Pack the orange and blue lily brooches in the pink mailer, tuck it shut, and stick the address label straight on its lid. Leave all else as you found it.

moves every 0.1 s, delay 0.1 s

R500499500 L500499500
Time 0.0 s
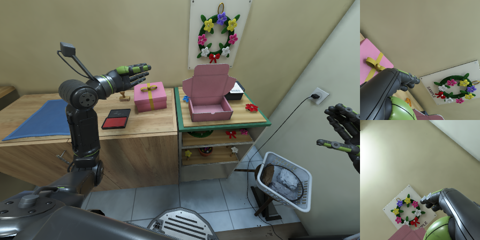C546 R599559302422484560561460569096t515488623i521606624m504606625r487607622l472604602e583629216 L470546359592488539533468411096t515512623i521394624m504394625r487393622l472396602e417612292

R500497500 L500497500
R500491500e500492500 L500491500e500492500
R500483500e499483500 L500483500e500484499
R499476500e500478500 L500476500e500477500
R499473500e504477500 L500473500e499475504
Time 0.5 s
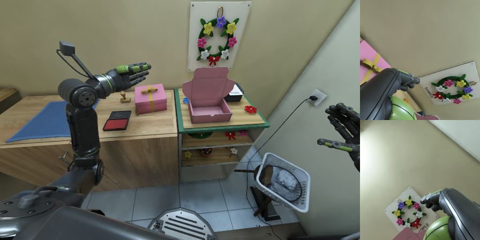C546 R599558302422484560561460569096t515488623i521606624m504606625r487607622l472604602e584630216 L470545359592488539533468411096t515512623i521394624m504394625r487393622l472396602e417613293

R500475500e503478500 L499475500e499477503
R500478499e501479500 L499478499e500479501
R500480499e499480500 L500481499e500481499
R500480500e499480500 L500480500e500480499
R500479500e499479500 L500478500e500479500
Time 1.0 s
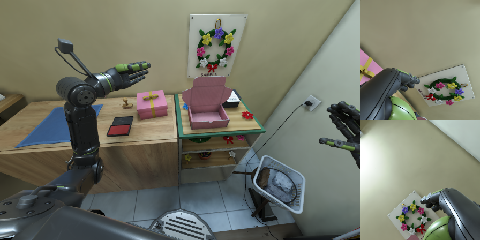C546 R598557302422484560561461569096t515488623i521606624m504606625r487607622l472604602e585629216 L470544359592489539533468411096t515512623i521394624m504394625r487393622l472396602e417612293

R500482500e497480500 L500481500e501481497
R500488499e494484499 L500489499e501488494
hold
hold
hold
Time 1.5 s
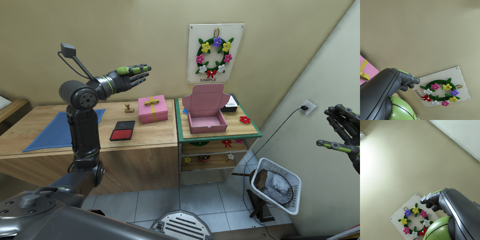C546 R599559302422484560561461569096t515488623i521606624m504606625r487607622l472604602e583629216 L470546359592489539533468411096t515512623i521394624m504394625r487393622l472396602e417613291

R499498500
hold
B501498502
R500499499 B506491508
B513479518
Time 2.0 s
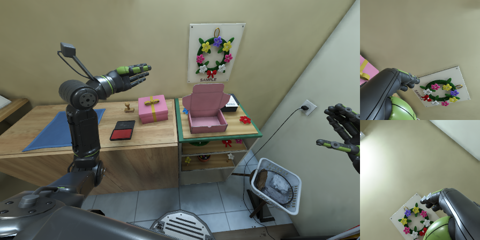C546 R599559302422484560561460569096t515488623i521606624m504606625r487607622l472604602e583629216 L470546359592488539533468411096t515512623i521394624m504394625r487393622l472396602e418613292

B520468528
B526459536
L505499502 B532453541
B535449545
B535447547
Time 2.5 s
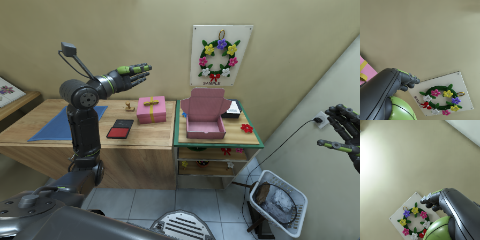C545 R599559302422484560561460569096t515488623i521606624m504606625r487607622l472604602e580629214 L470545359592488538533468411096t515512623i521394624m504394625r487393622l472396602e416613293

B534449546
B532453542
B527459537
B521467530
B515477521
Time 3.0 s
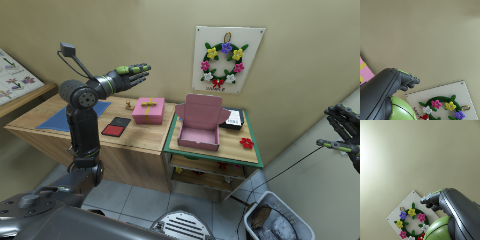C546 R598559302422484560561461569096t515488623i521606624m504606625r487607622l472604602e580629214 L470546359592489539534468411096t515512623i521394624m504394625r487393622l472396602e415612292

B508488510
hold
hold
hold
hold
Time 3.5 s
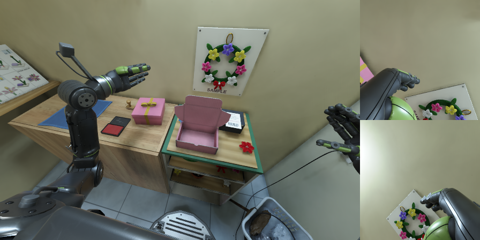C546 R598559302422484560561460569096t515488623i521606624m504606625r487607622l472604602e584629216 L470546359591488539533468411096t515512623i521394624m504394625r487393622l472396602e417613292

hold
hold
hold
hold
hold
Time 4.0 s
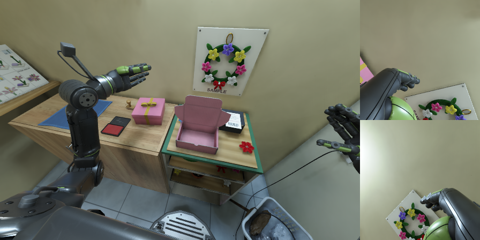C546 R598559302422484560561461569096t515488623i521606624m504606625r487607622l472604602e583629216 L470546359592489539533468411096t515512623i521394624m504394625r487393622l472396602e417612292

Li499500500m500508500r500503501
Li497500500m500530494r500525500l501510505
Li495500500m501553474r501555484l504540505
Li495500500m502552453r502560458l507563484
Lm502532456r503540445l506553458
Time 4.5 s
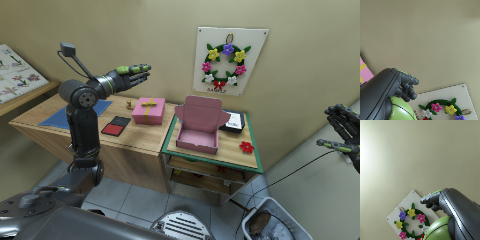C546 R598559302422484560561461569096t515488623i521606624m504606625r487607622l472604602e583629216 L470546359592488539533468411081t515512623i517395624m505436611r488434616l474421610e417612292

Lr501514460l503526456
Lr501502483l501504471
Lr500500496
Lm500500499
Ll500500498
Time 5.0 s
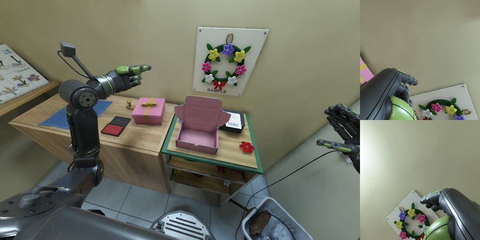C546 R598559302422484560561461569096t515488623i521606624m504606625r487607622l472604602e583629216 L470546359592488539533468411072t515512623i515395624m506456575r490460567l479461561e417612292

Ri499500500m500491500r500498500
Ri497500500m500470494r500475500l501490505
Ri495500500m501447474r501445484l504460505
Ri495500500m502448453r502440459l507437484
Rm502468456r503460446l506447458
Rr501486460l503474456
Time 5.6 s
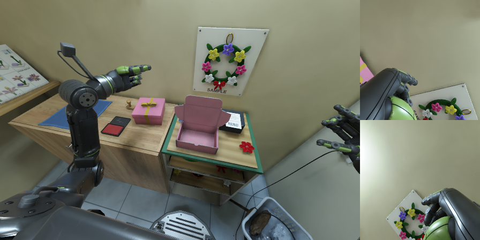C546 R598559302422484560561461569077t515488623i517605624m505554601r488554607l476565607e583629216 L470546359592488539533468411072t515512623i515395624m506456574r490460566l478461560e417612292

Rr501498482l501496471
hold
Rr500500498
Rr500500499l500500498
hold
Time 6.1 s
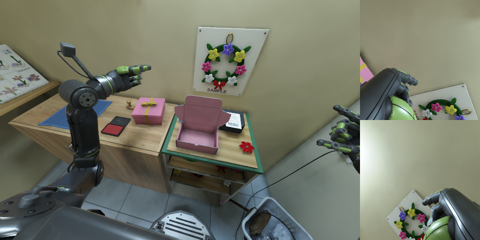C546 R598559302422484560561461569072t515488623i515605624m506543575r490540566l479539560e583629216 L470546359592488539533468411072t515512623i515395624m506456574r490460566l478461560e417612292

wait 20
B504500500
B515500500
B528500500
B535500500
B530500500
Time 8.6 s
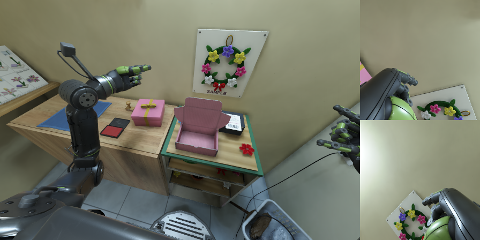C545 R599558302422484560561460568072t515488623i515605624m506543575r490540566l478539560e584629220 L470545360592488539533469411072t515512623i515395624m506456574r490460566l478461560e418613296

B515500500
hold
hold
hold
hold
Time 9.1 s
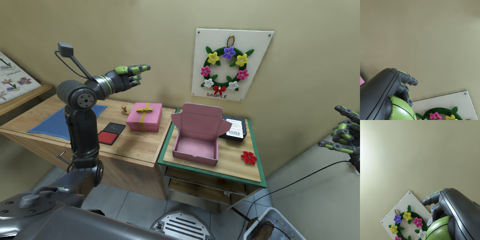C546 R598558301422484560561460569072t515488623i515605624m506543575r490540566l478539560e583629215 L470545358592488538533469411072t515512623i515395624m506456574r490460566l478461560e417613292

hold
hold
hold
hold
hold
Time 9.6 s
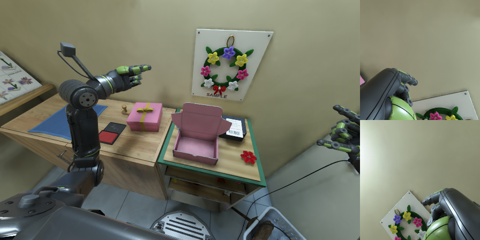C546 R598559302422484560561461569072t515488623i515605624m506543575r490540566l478539560e583629215 L470546359592489539533468411072t515512623i515395624m506456574r490460566l478461560e417612291

hold
hold
hold
hold
hold
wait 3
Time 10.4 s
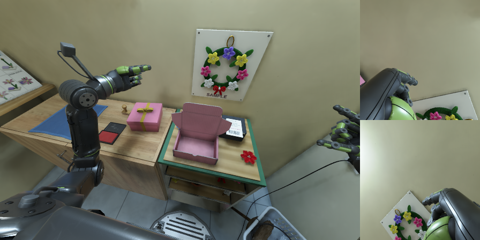C546 R598559302422484560561461569072t515488623i515605624m506543575r490540566l478539560e583629216 L470546359592488539533468411072t515512623i515395624m506456574r490460566l478461560e417612292

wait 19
R499497501503497505500t500508502i500486502 L504504502502503503500t500492502i500514502
R499495502506493511500t500512502i500483502 L509508504504506506500t500488502i500517502
R499492504509490517500t500512501i500484501 L512512506505508507500t500490501i500515501
R500490505511488521500t500511500i500489500 L513514506506510509500t500489500i500504500
R501490505512486524500t500509500i500489500 L516517507507511511500t500498500
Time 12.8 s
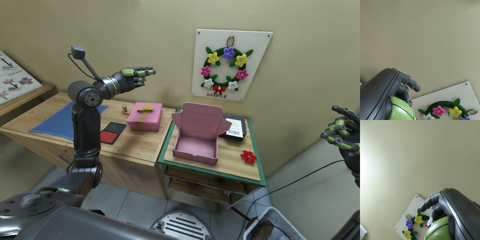C546 R598556303421464549560465572051t515500625i515588626m506543575r490540566l478539560e579630221 L474550361596494529527476407052t515501625i515411626m506456574r490460566l478461560e416613291

R502490505513486525500t500511500i500496500 L518518508508512512500t500489501i500513500m500500499r500500498l501499499
R503490505513486526500t500511500i500496500 L520520508509513513500t500497500i500502500m500501500r500500499l501500500
R505491505512486525500t500501500i500499500 L520520508509514513500t500499499m500500501
R505493505511485525500t500507499i501486498m500500498r500500499l500501499 L521519508509514513500t500501499m500500501r500500501
R506493505511484525500t500502500i500498500m500500499r500501500l501500500e479498519 L522519508509513513500t500495500i501508500m500500499r500499500l500500499
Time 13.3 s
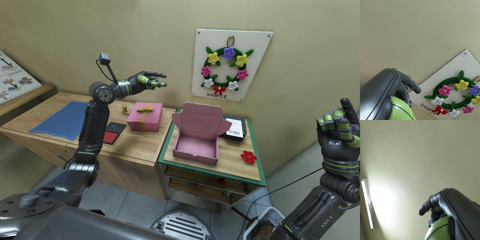C546 R601549304439423516554474580035t515511625i515580626m506543575r490540566l478539560e566632236 L485561364599514506506495400044t515495625i515414626m506457574r490460566l479461560e414610292

R506493505511483524500r500500501e490499510 L522519508510513514500t501479499i502523497m500500497r500500497l500500498
R506494506511482523500t500501500m500500501r500500501e498499503 L522519507510513514500t499500500i500498500m500500499r500500501l500499500
R506496507510481523500e498499504 L522519507509513514500t500505500i499490500m500500501r500500501l500500501
R505496508509480522500e498499505 L523519507509513514500r500500502
R504497509509478521500e500499505 L523520508509513514500
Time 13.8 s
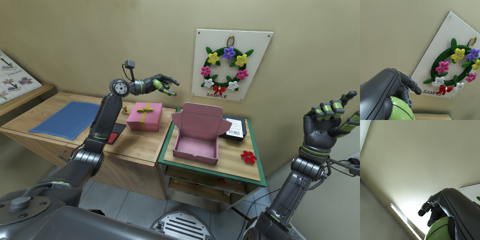C546 R606546307479404484535477591031t515515624i515578626m506543574r490540566l479539560e560631242 L497573368591539486480511403040t515491625i515415626m506457574r490460566l479461560e417605299

R504497509509477520500e500498506 L523519507509513514500
R504497510509477520500e499498507 L523519507510513514500
R503497511509477520500e501498506 L523519507510514514500
R501498513508476519500e500498507 L523520507509513514500
R501498514507475517500e501498506 L523519507509513514500
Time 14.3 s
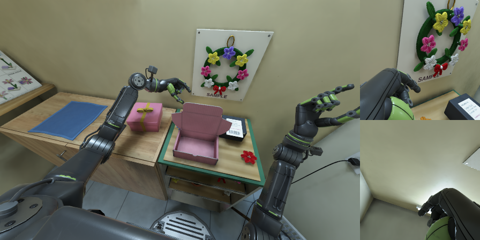C546 R609545313525408469503469595030t515515624i515578626m506543574r490540566l479539560e560630245 L509586372572564473452518414044t515494625i515413626m506457574r490460566l479461560e426599308

R500498514507474517500e499498507 L523519506509513514500
R499497514507474517500e501498506 L523519506509513514500
R497498515507474516500e503498505 L523520507509513514500
R496498517506474516500e501497505 L523519507508513515500
R495497517505473516500e498497506 L522520507508513515500
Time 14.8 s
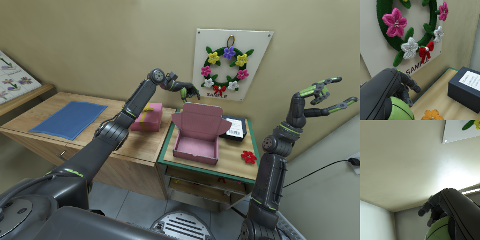C546 R610545322564426481471454584030t515515624i515578626m506543574r490540566l479539560e560629248 L520598376546584470428515432044t515494625i515413626m506457574r490460566l479461560e439590317

R494497517504473515500e495498507 L521520507507512514500
R492498518504473515500 L517522506505510513500
R491498518503472515500 L513523504504509510500
R490497518502472515500 L509523502503507507500
R489498518501472515500 L506521501502504505500
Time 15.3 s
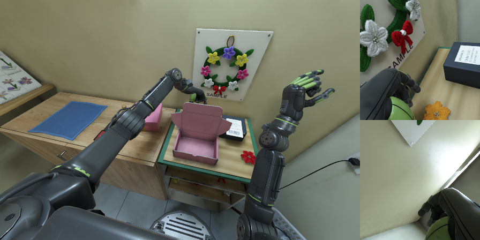C546 R607545334584448516449437559030t515515624i515578626m506543574r490540566l479539560e558628251 L529611379519594472414503450044t515494625i515413626m506457574r490460566l479461560e455580321

R487498518500472515500 L503518499501502503500
R486498518499473515500 L501515498
R485499518498473515500 L500509498
R484499518497472515500
R483500517495473515500e498494511
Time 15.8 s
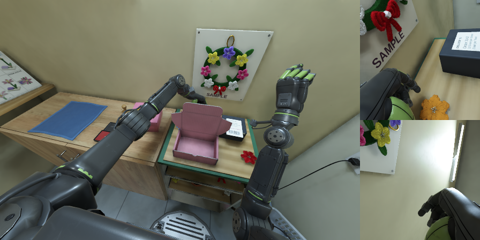C546 R599546346575472560446422532030t515515624i515578626m506543574r490540566l479539560e555627255 L530619379515595473412500452044t515494625i515413626m506457574r490460566l479461560e460580320

R483501516493473515500e506495510
R483504516490474514500e515495509
R483508515486475512500e525495507
R485516514480479508500e537494503
R487523512475482502500e550492499
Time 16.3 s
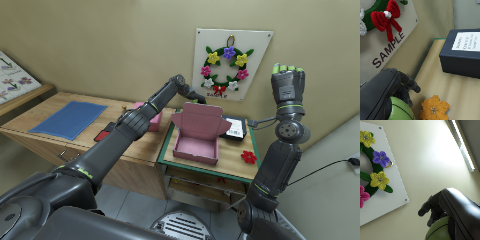C546 R589550356542503591453415524030t515515624i515578626m506543574r490540566l479539560e560624260 L530619379515595473412500452044t515494625i515413626m506457574r490460566l479461560e460580320

R488528509473484498500e561487496
R489530506472485496500e556483498
R490530503473484494500e546479501
R488529501475482493500e538477504
R487528497477479494500e533477505
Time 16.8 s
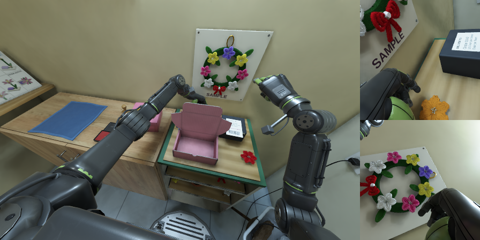C546 R582568361518547587438437547030t515515624i515578626m506543574r490540566l479539560e586617259 L530619379515595473412500452044t515494625i515413626m506457574r490460566l479461560e460580320

R486526494479477495500e526478506
R486523491483474496500e519480507
R486520489487471497500e512483509
R486517487492469499500
R486513486496468501500
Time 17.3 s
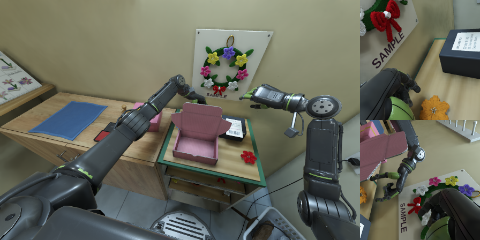C546 R574583356486572568414457528030t515515624i515578626m506543574r490540566l479539560e599606262 L530619379515595473412500452044t515494625i515413626m506457574r490460566l479461560e460580320

R488509485499470504500
R490506486501472505500
R492504488501478504500
R493502491501484503500
R496501495500491502500
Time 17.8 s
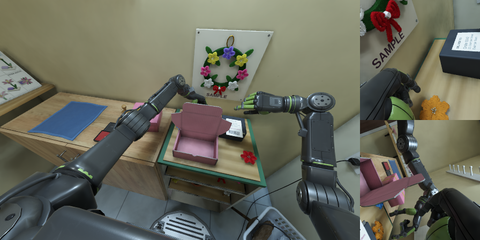C546 R568587349454570554413452488030t515515624i515578626m506543574r490540566l479539560e599601267 L530619379515595473412500452044t515494625i515413626m506457574r490460566l479461560e460580320

hold
hold
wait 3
R498498499 L498498498
hold
hold
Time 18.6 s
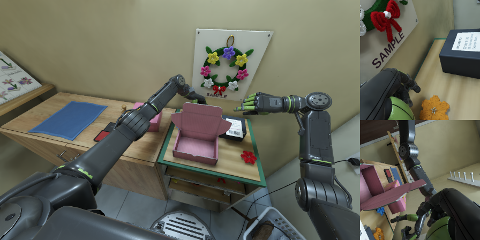C546 R567588348448570550415451481030t515515624i515578626m506543574r490540566l479539560e598600269 L530619379515595473412500452044t515494625i515413626m506457574r490460566l479461560e460580320

hold
L501506497
L503513496501501500500
L504518495
L504518496500501500500
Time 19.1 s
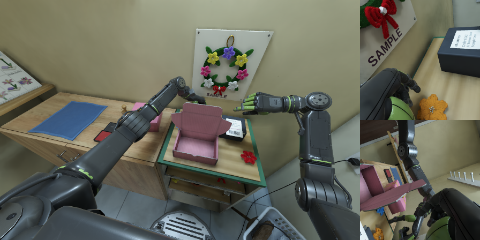C546 R567588348448570550415451481030t515515624i515578626m506543574r490540566l479539560e598600269 L531622378515595473412500453044t515494625i515413626m506457574r490460566l479461560e460582319

L503517496
L502514497500501500500
L500512497
L499509497
L499505498
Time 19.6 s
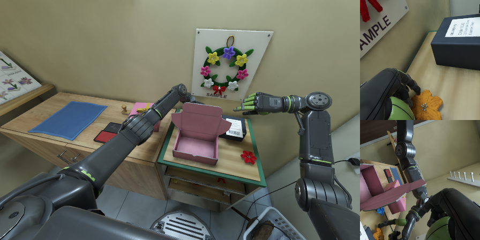C546 R567588348448570550415451481030t515515624i515578626m506543574r490540566l479539560e598600269 L532630377514595472411500454044t515494625i515413626m506457574r490460566l479461560e463584318

hold
L499499499
hold
Lt500496500i500505500
Lt499490500i500511500
Li500511500
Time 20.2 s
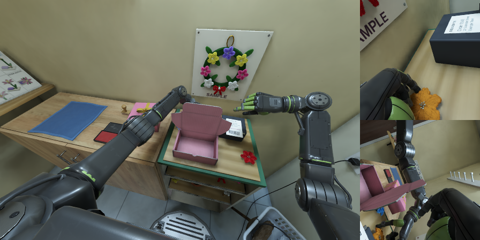C546 R567588348448570550415451481030t515515624i515578626m506543574r490540566l479539560e598600269 L533633377514595473411500454042t516493625i515415626m506457574r490460566l479461560e463584318

Lt500491500i500512500
Lt500491500i500511500
Lt500500499i500502499
Lt500495499i501505499m500500498r500500498l500499498
Lt500490499i501509498m500500497r500500497l501500497
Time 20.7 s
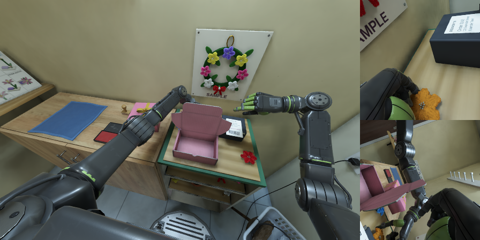C546 R567588348448570550415451481030t515515624i515578626m506543574r490540566l479539560e598600269 L532632377514595473411500454031t515487625i515425626m506457574r490460566l479461560e463584318

L499497499t500490499m500500497
L498490499t501487498i501512498m500500497r500500497l501499497
L498481500m500500497r500500497l501500497
L496474500501499500500m500500497
L494470498m500500497r500500497l500500498
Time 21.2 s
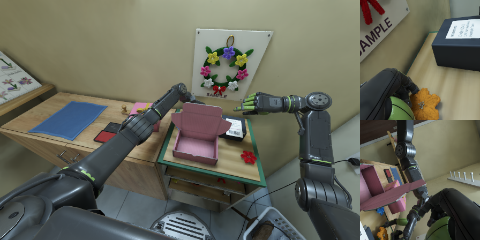C546 R567588348448570550415451481030t515515624i515578626m506543574r490540566l479539560e598600269 L532629377514595473411500454027t515484624i515427625m506457570r490460562l479460556e462584318

L485465495501498501500m500500497l500500498
L476461491501497501500
L468461487501497501500t500490499m500500497r500499497l500499498e462501502
L464463484502497501500e460499501
L462465482502497502500
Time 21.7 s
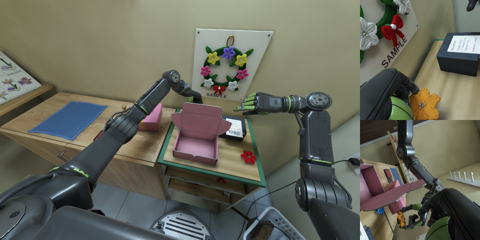C546 R567588348448570550415451481030t515515624i515578626m506543574r490540566l479539560e598600269 L521609374513596477414500450026t515483624i515428625m506456565r490459558l479460552e449584320

L462466481501497502500m500499498r499499499l500499499
L461467480501497501500
L461468479501498501500
L462472478501498501500t501490499r500498499
L465476477501498501500
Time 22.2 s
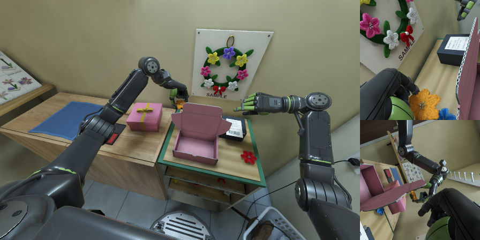C546 R567588348448570550415451481030t515515624i515578626m506543574r490540566l479539560e598600269 L502593365512597481416500445026t515483624i515429625m506456563r490458557l478459551e428583317

L473482479501498501500
L481488483501498501500
L490494490
R500499499
hold
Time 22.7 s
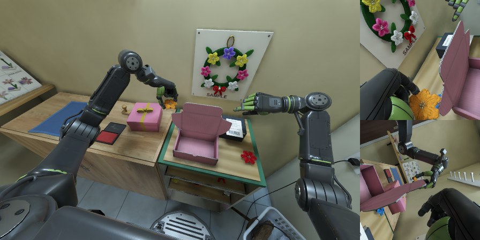C546 R567588348448570550415451481030t515515624i515578626m506543574r490540566l479539560e598600269 L489585356511598484419500442025t515482624i515429625m506455563r490457556l478459551e416582314

hold
hold
hold
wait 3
B496500500
Lt501489498i501511498m500499500 B484500500
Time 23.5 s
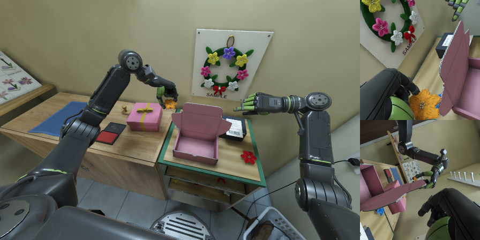C546 R567588348448570550415451481030t515515624i515578626m506543574r490540566l479539560e598600269 L490585356511598483419499442024t515482624i515430625m506455563r490457556l478459551e416582313

R499498497 B470500500
B464500500
B471500500
L500499500 B486500500
hold
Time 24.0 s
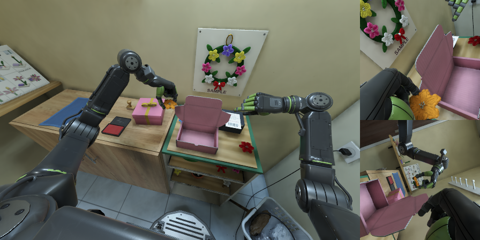C545 R567587348449569551415451480030t515515624i515578626m506543574r490540566l479539560e599601273 L490584357511598485419500442024t516481624i515431625m506455563r490457556l478459551e417582317

R502505510499500500500
hold
hold
hold
hold
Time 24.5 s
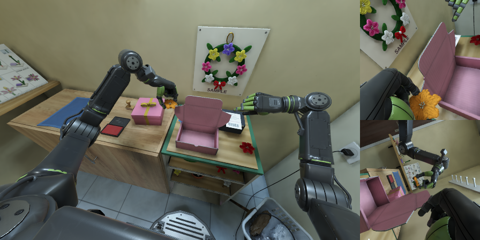C546 R567588348449570550415451481030t515515624i515578626m506543574r490540566l479539560e598600268 L489586356511598483419499442023t516481624i515431625m506455563r490457556l478459551e416582313

hold
hold
hold
L506506494501498501500
L513513487503496501500
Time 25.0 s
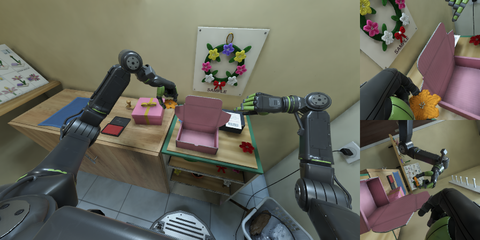C546 R567588348449570550415451481030t515515624i515578626m506543574r490540566l479539560e598600269 L490586356511598484419499442023t516481624i515431625m506455563r490457556l478459551e417582313

L521522482504494502500
L526529480505493503500
L531533479505492504500
L533534480505491504500
L532533484505492504500
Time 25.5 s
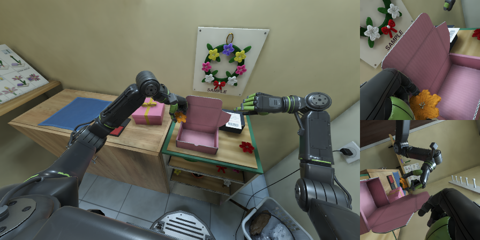C546 R567588348449570550415451481030t515515624i515578626m506543574r490540566l479539560e598600269 L503600347507599493427500432023t516481624i515431625m506455563r490457556l478459551e419590311

L531531489504493503500
L525524495502494503500
L518518498501496502500
L509508499500498501500
L502502499t499490499
